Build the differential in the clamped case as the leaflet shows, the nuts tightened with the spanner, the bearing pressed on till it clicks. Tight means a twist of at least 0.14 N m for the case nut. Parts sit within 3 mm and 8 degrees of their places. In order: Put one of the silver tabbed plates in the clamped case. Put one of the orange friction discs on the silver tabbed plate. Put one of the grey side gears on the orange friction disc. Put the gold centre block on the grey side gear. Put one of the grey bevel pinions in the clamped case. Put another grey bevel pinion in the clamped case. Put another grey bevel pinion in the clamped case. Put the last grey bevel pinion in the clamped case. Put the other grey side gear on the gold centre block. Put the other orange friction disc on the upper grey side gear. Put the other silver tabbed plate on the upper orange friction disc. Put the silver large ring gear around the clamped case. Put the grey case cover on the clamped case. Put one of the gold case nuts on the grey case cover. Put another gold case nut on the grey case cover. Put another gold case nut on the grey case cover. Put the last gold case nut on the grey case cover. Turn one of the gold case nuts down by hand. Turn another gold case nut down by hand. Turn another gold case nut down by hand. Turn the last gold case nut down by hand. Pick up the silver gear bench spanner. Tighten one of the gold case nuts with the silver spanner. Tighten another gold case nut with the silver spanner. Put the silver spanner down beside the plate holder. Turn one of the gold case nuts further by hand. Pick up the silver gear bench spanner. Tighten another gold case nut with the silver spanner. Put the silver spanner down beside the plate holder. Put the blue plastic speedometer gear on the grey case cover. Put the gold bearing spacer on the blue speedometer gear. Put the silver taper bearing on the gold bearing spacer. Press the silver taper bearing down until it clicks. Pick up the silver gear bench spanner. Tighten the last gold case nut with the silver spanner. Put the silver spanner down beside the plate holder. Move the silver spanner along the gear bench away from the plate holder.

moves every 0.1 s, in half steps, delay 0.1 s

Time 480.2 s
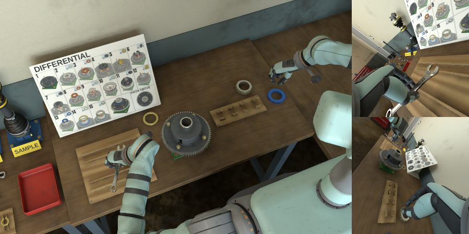C558 R585741437500600500403500525000t512530605i513548606m505537563e671688396 L448767376494600503597507477009t512472604i517450605m503449605e462734295

L550486571500562497500e471466531
L544492582501560499500e475466541
L543494585501560499500
L542494580501562499500
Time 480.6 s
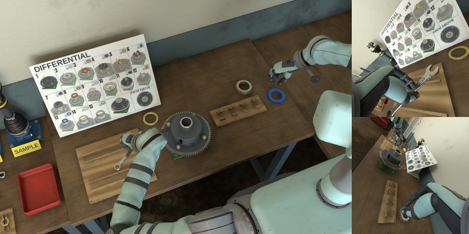C558 R585741437500600500403500525000t512530605i513548606m505537563e670688396 L458766393496600504577506436009t512472604i517450605m503449605e457728304

L545502553501558499500
L544510522501550499500
L534510508501532499500
L523506501501516499500
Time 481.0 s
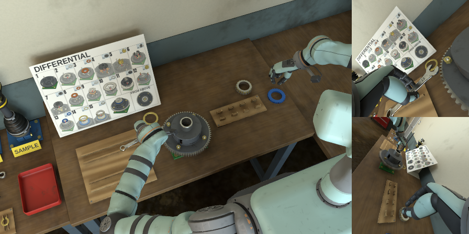C558 R585741437500600500403500525000t512530605i513548606m505537563e671688396 L467768400498600505550506414009t512472604i517450605m503449605e455725307

L514502504501508499500
L511500506
hold
hold
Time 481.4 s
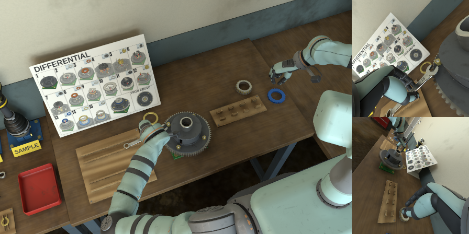C558 R585741437500600500403500525000t512530605i513548606m505537563e671688396 L470769402498600506547506412009t512472604i517450605m503449605e456725308

hold
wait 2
L501498499501500501500
L503498500503500503500
L504498502503498503500
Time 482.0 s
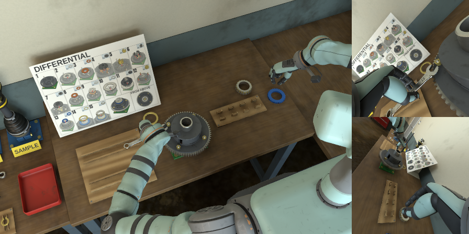C558 R585741437500600500403500525000t512530605i513548606m505537563e671688396 L470769402498600506547507412009t512472604i517450605m503449605e456726307

L504498502504498502500
L505498503504500502500
L505498503503500503500
L505498503
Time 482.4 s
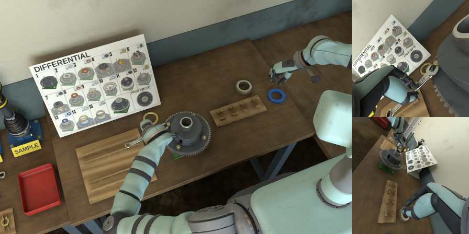C558 R585741437500600500403500525000t512530605i513548606m505537563e671688396 L471769403496600509547510412009t512472604i517450605m503449605e457727308

L505498503
L505496503
L505496503t502493498
hold
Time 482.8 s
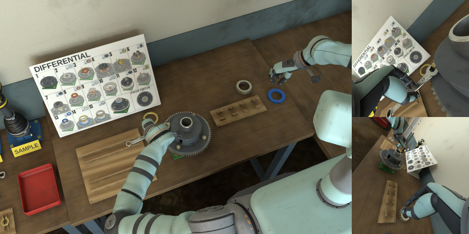C558 R585741437500600500403500525000t512530605i513548606m505537563e671688396 L472769404495599509547510413009t512472604i517450605m503449605e458727309

hold
hold
L503496500
L507496502
L508496503
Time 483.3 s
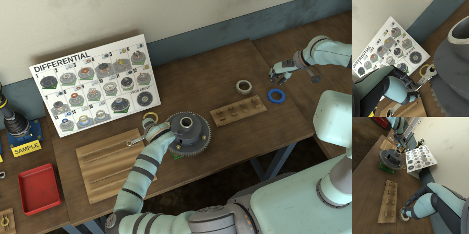C558 R585741437500600500403500525000t512530605i513548606m505537563e671688396 L472769404495599509547510413010t513472604i517450605m503449605e458728310

L505496503
L503496500
hold
hold
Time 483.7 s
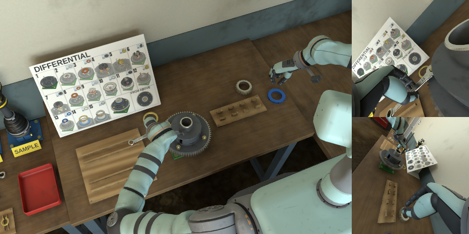C558 R585741437500600500403500525000t512530605i513548606m505537563e671688396 L473769405495599509547510413010t513472604i517450605m503449605e459728310

hold
hold
L498496504500512500500
L494496511500522500500
L492496512500526500500
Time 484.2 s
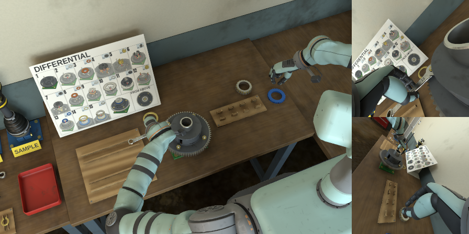C558 R585741437500600500403500525000t512530605i513548606m505537563e671688396 L473769406496599509540510409010t513472604i517450605m503449605e457726311

L494496511500528500500
L494496511501528499500e480470507
L495498512501526499500
L496496514500526500500
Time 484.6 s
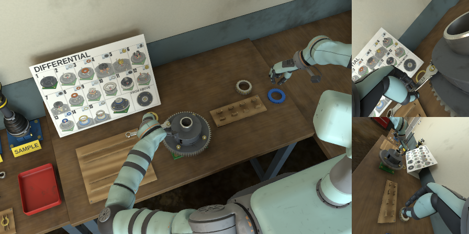C558 R585741437500600500403500525000t512530605i513548606m505537563e671688396 L472769410498599510520510403010t513472604i517450605m503449605e453720312

L495496512500528500500
L498496513501528499500
L498496513500524500500
L498496507500514500500
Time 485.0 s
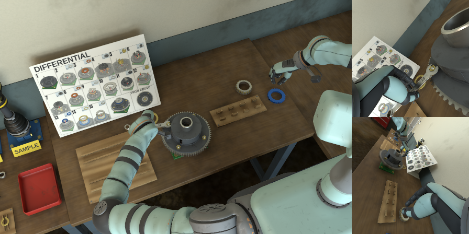C558 R585741437500600500403500525000t512530605i513548606m505537563e671688396 L471769413500599510500510401010t513472604i517450605m503449605e451715315

hold
hold
L501496504500512500500
L501496510500524500500
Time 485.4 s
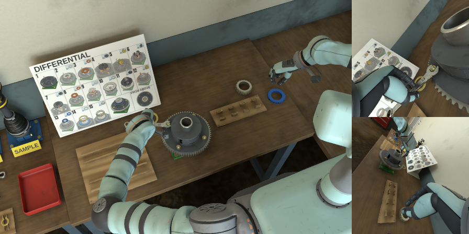C558 R585741437500600500403500525000t512530605i513548606m505537563e671688396 L471769414501599510495510401010t513472604i517450605m503449605e451714316

L501496516500528500500t500493498
L502498514500528500500
L502496514500528500500
L504496513500528500500
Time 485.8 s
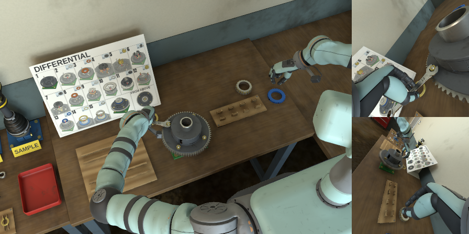C558 R585741437500600500403500525000t512530605i513548606m505537563e671688396 L471769417503600509474510404010t513472604i517450605m503449605e451710321

L505496514500528500500
L505496514500528500500
L506494513500528500500
L507496510501526499500
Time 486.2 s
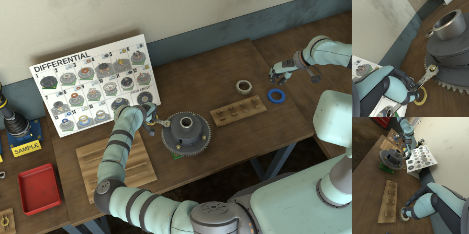C558 R585741437500600500403500525000t512530605i513548606m505537563e671688396 L472769421505600508454510412010t513472604i517450605m503449605e453711326

L505496506503516500500
hold
hold
hold
L500496494500496500500
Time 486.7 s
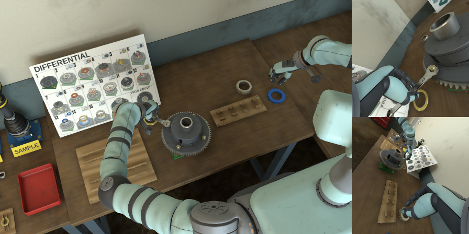C558 R585741437500600500403500525000t512530605i513548606m505537563e671688396 L473769422506599509448511415010t513472604i517450605m503449605e455712328

L502496493500494500500
L502496493500494500500
hold
hold
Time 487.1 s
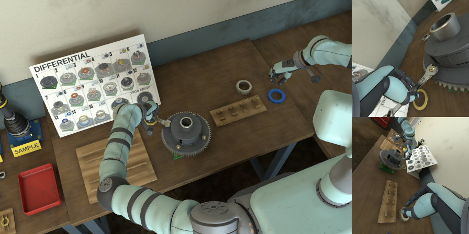C558 R585741437500600500403500525000t512530605i513548606m505537563e671688396 L473769421505599509451511413010t513472604i517450605m503449605e454711327

hold
L503498506500512500500
L507498510500524500500
L508496512500528500500
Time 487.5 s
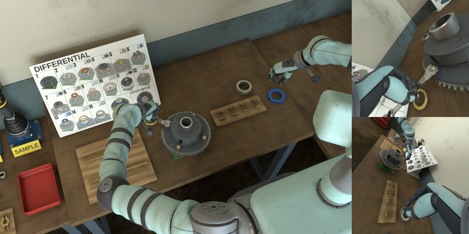C558 R585741437500600500403500525000t512530605i513548606m505537563e671688396 L473769422506599509446510417010t513472604i517450605m503449605e456712330

L509496510500526500500
L511496509500526500500
L511494509500526500500
L511496509500526500500
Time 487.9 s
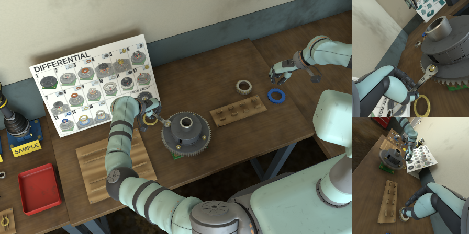C558 R585741437500600500403500525000t512530605i513548606m505537563e671688396 L476769424508599507430510429010t513472604i517450605m503449605e461712337

L511496509500528500500
L512496508501528501500
L512496508501524501500
L508496503500514500500
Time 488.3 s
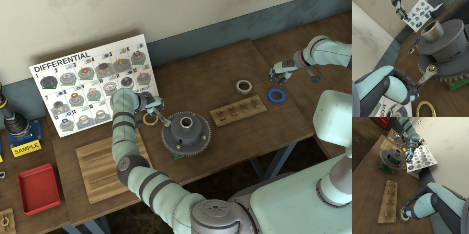C558 R585741437500600500403500525000t512530605i513548606m505537563e671688396 L478769427509599506417511445010t513472604i517450605m503449605e468711346

hold
hold
hold
hold
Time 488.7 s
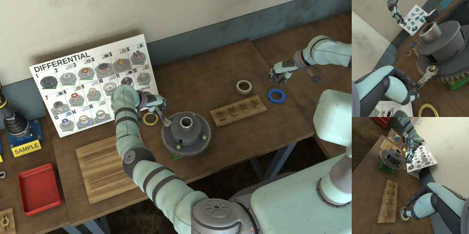C558 R585741437500600500403500525000t512530605i513548606m505537563e671688396 L479769427509599505415511449010t513472604i517450605m503449605e469710347

hold
L499496496
hold
hold
hold
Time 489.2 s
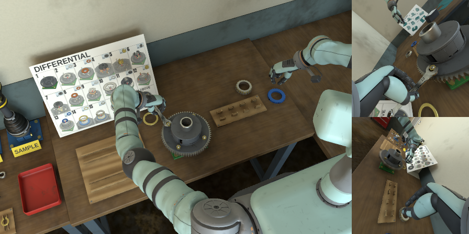C558 R585741437500600500403500525000t512530605i513548606m505537563e671688396 L478769427509599505415511449010t513472604i517450605m503449605e469710347

L497496494500492500500
L495496491500486500500
L495496491500490500500
L497496494
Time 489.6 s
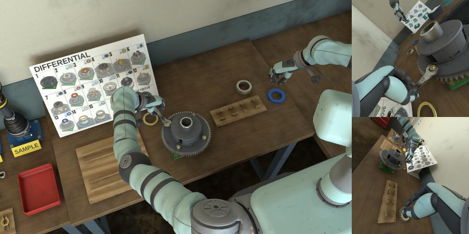C558 R585741437500600500403500525000t512530605i513548606m505537563e671688396 L477769426509599506418510443010t513472604i517450605m503449605e466711343

hold
hold
hold
L507496502500510500500
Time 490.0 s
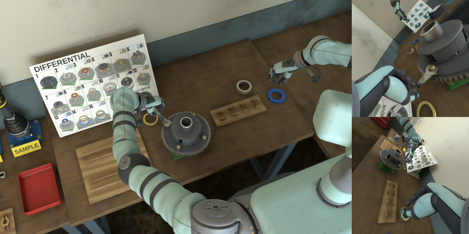C558 R585741437500600500403500525000t512530605i513548606m505537563e671688396 L477769426509599505419510443010t513472604i517450605m503449605e466711343

L512496505500522500500
L514496506500526500500
L512496505501524501500
L508494500501514501500
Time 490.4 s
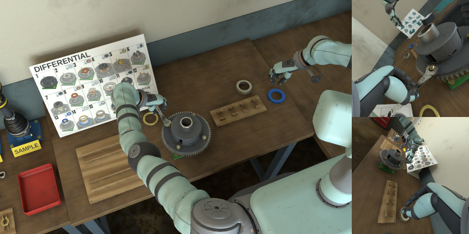C558 R585741437500600500403500525000t512530605i513548606m505537563e671688396 L480770428510599504410511458010t513472604i517450605m503449605e476707353

L504494496
hold
L500496494500500500500
hold
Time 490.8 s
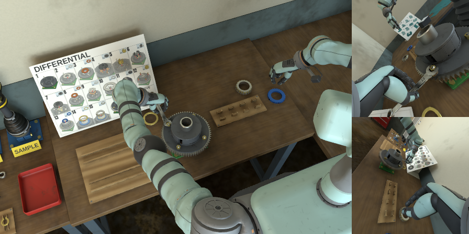C558 R585741437500600500403500525000t512530605i513548606m505537563e671688396 L480769428510599504409510460010t513472604i517450605m503449605e477706355

hold
hold
hold
L500494494
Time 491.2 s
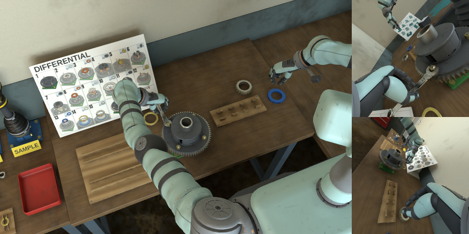C558 R585741437500600500403500525000t512530605i513548606m505537563e671688396 L481769428510599504409510460010t513472604i517450605m503449605e477706355

hold
hold
hold
L497496494500494500500
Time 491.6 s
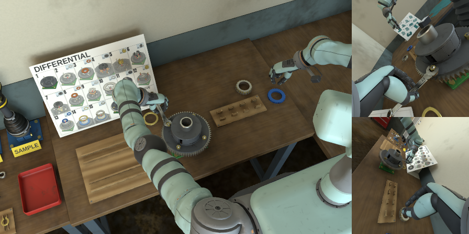C558 R585741437500600500403500525000t512530605i513548606m505537563e671688396 L480769428510599504409510460010t513472604i517450605m503449605e477706355

L495494491500488500500
L495496491500490500500
L496496496
L497496500
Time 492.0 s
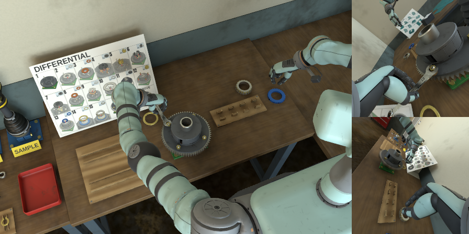C558 R585741437500600500403500525000t512530605i513548606m505537563e671688396 L479769428509599504412510454010t513472604i517450605m503449605e473709351

L499494501
hold
hold
L500496494
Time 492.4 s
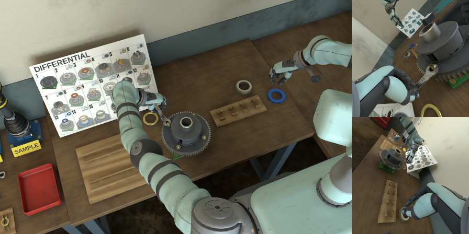C558 R585741437500600500403500525000t512530605i513548606m505537563e671688396 L479769429509599504412510454010t513472604i517450605m503449605e474708352

hold
hold
hold
L496496501
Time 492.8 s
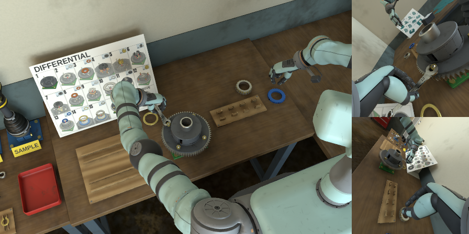C558 R585741437500600500403500525000t512530605i513548606m505537563e671688396 L479769428509599504412510454010t513472604i517450605m503449605e474708352

L493494504500498500500
L493482501500494500500
L490468495500488500500
L482452486500478500500e427508439
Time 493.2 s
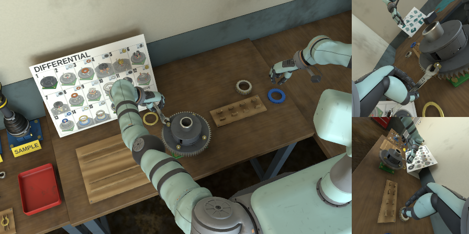C558 R585741437500600500403500525000t512530605i513548606m505537563e671688396 L477766430509599504414510450010t513472604i517450605m503449605e472707351

L479444476501468501500e416498427
L481450455501464499500e414494410
L488456436501464499500
L492466422501466499500
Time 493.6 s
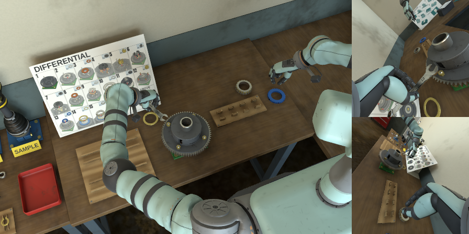C558 R585741437500600500403500525000t512530605i513548606m505537563e671688396 L473756421507600507429510430010t513472604i517450605m503449605e453705331

L495472416499468499500
L495474416499468499500
L495474416499466499500
L495474416500466497500
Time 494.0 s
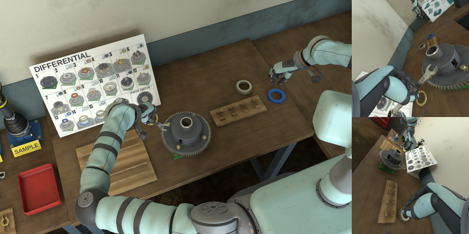C558 R585741437500600500403500525000t512530605i513548606m505537563e671688396 L472751403505600509449510414010t513472604i517450605m503449605e442698310

L493476420501470499500
L495480437500476500500
L500484457499484499500
L500490479499492499500
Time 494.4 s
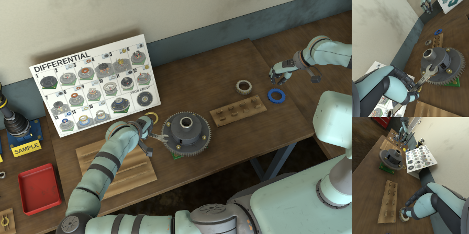C558 R585741437500600500403500525000t512530605i513548606m505537563e671688396 L471747390504599510466511406010t513472604i517450605m503449605e439689296

hold
hold
hold
hold
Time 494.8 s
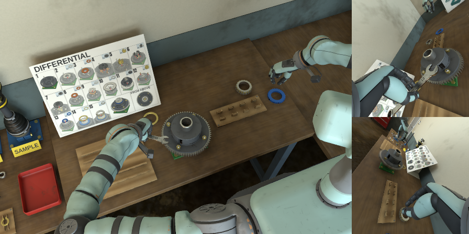C558 R585741437500600500403500525000t512530605i513548606m505537563e670688396 L470747389504599510467510406010t513472604i517450605m503449605e439689295

hold
L501498499
hold
hold
hold
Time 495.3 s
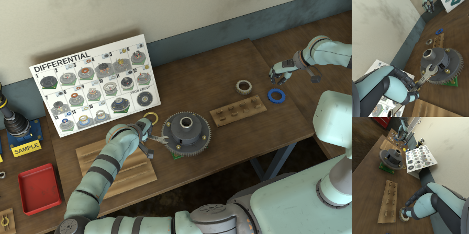C558 R585741437500600500403500525000t512530605i513548606m505537563e671688396 L470747389504599510467510406010t513472604i517450605m503449605e439689295

B503497500
B512489500
B523478500
B532470501
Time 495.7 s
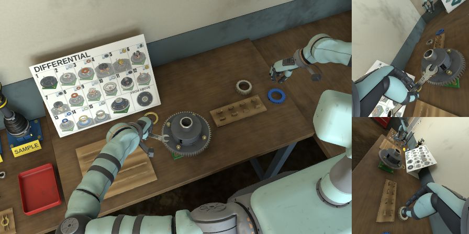C558 R587740441500600501403500525000t512530605i513548606m505537563e673688403 L472747394504599511467511406010t513472604i517450605m503449605e442689302

B536466501
B535468500
B528474500
B517484500
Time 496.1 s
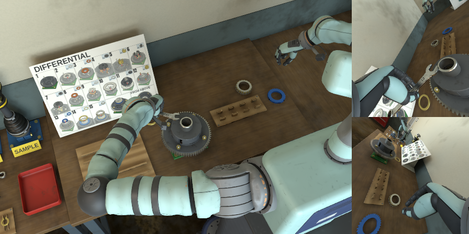C558 R596743464499600499403500525000t512530605i513548606m505537563e681688421 L481747417504600509467509406010t513472604i517450605m503449605e449689320

hold
L493494480
hold
hold
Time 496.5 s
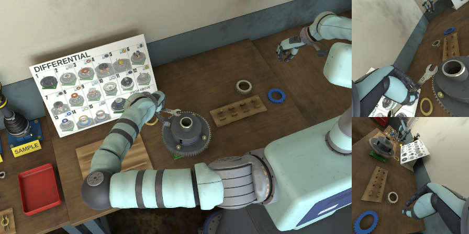C558 R596740462500600501403500525000t512530605i513548606m505537563e682687423 L481746414504599510468511406010t513472604i517450605m503449605e450689321

hold
hold
hold
hold
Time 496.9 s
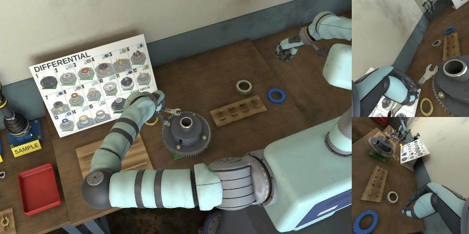C558 R596742464500600500403500525000t512530605i513548606m505537563e681688423 L481747417504599509467510406010t513472604i517450605m503449605e450689322

hold
hold
L509500508500510500500
L519504521500520500500
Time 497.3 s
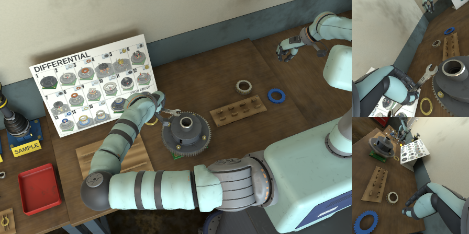C558 R596741463500600500403500525000t512530605i513548606m505537563e681688423 L482747416504599510465511407010t513472604i517450605m503449605e450690323

L532508536501536501500
L544512546501552501500
L551514551500558503500
L552514552501560501500
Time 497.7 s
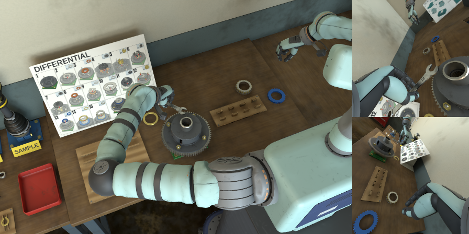C558 R596741464500600500403500525000t512530605i513548606m505537563e681688423 L490750426506600507435510425010t513472604i517450605m503449605e453698337

L555514553501562501500
L558514553503562503500
L559520551503562503500
L560528549501560501500
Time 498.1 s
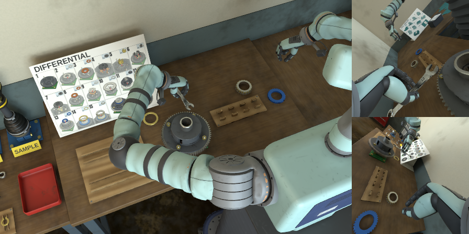C558 R596741464500600500403500525000t512530605i513548606m505537563e681688423 L503755438508600505408510463010t513472604i517450605m503449605e465705358

L557534543500560500500
L548540535501556501500
L520546514501542501500
L493544493501526501500
